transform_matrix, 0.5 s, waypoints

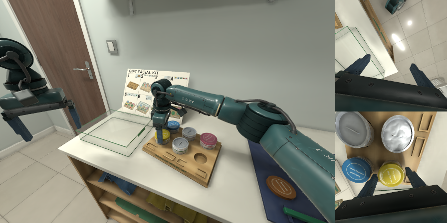R 522 27 58, 0 0 -100, -98 22 0, 77. L 399 350 175, 0 0 -100, -50 87 0, 110. Base. Camera 120 1 400, 87 1 -49, 1 -100 0
right matrix: -0.215 -0.977 0.004 0.522 -0.977 0.215 -0.001 0.027 0.000 -0.004 -1.000 0.058; gripper: 0.077
left matrix: -0.867 -0.499 -0.003 0.399 -0.499 0.867 0.003 0.350 0.001 0.004 -1.000 0.175; gripper: 0.110
base: 0.000 0.000 0.000

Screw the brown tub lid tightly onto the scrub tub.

right matrix: -0.032 -0.999 0.006 0.517 -0.999 0.031 -0.008 -0.016 0.008 -0.006 -1.000 0.091; gripper: 0.081
left matrix: -0.867 -0.499 -0.004 0.399 -0.499 0.867 0.003 0.350 0.002 0.004 -1.000 0.174
